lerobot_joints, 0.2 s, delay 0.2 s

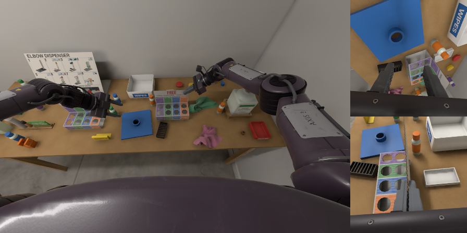R joints 79 15 -112 34 -34 58 -138, 657 -60 159, -3 77 -63, 100 4 0, 1. L joints 98 76 -120 102 -39 16 16, 506 294 183, 29 -49 -82, 91 -11 39, 50. Torso joints 823. Base. Head 0 57. Camera 127 2 720, 54 0 -84, 0 -100 0
{"right_j1.pos": 78.9, "right_j2.pos": 15.5, "right_j3.pos": -111.6, "right_j4.pos": 34.2, "right_j5.pos": -34.2, "right_j6.pos": 58.2, "right_j7.pos": -138.2, "right_grip.pos": 1, "left_j1.pos": 98.4, "left_j2.pos": 75.8, "left_j3.pos": -119.8, "left_j4.pos": 102.1, "left_j5.pos": -38.6, "left_j6.pos": 16.3, "left_j7.pos": 16.4, "left_grip.pos": 45, "t1.pos": 823.2, "forward.pos": 0.0, "left.pos": 0.0, "turn_left.pos": 0.0, "pan.pos": 0.0, "tilt.pos": 57.4}

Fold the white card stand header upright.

{"right_j1.pos": 78.2, "right_j2.pos": 14.8, "right_j3.pos": -112.0, "right_j4.pos": 32.9, "right_j5.pos": -33.4, "right_j6.pos": 58.5, "right_j7.pos": -138.0, "right_grip.pos": 0, "left_j1.pos": 101.9, "left_j2.pos": 74.8, "left_j3.pos": -121.2, "left_j4.pos": 104.8, "left_j5.pos": -42.8, "left_j6.pos": -1.2, "left_j7.pos": -8.1, "left_grip.pos": 45, "t1.pos": 823.2, "forward.pos": 0.0, "left.pos": 0.0, "turn_left.pos": 0.0, "pan.pos": 0.0, "tilt.pos": 57.4}
